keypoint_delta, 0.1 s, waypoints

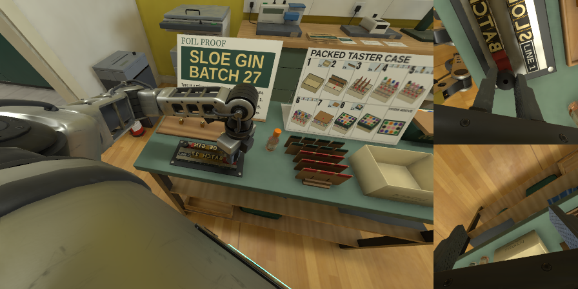R 418 196 -43, 0 100 0, -85 0 52, 110. L 54 394 257, 0 100 0, 68 0 73, 24. Base. Head 31 52. Camera 452, 0 79 62, 100 0 0

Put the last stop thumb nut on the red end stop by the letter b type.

R499500501 L500514500484500482516500517 B500500500 E496499
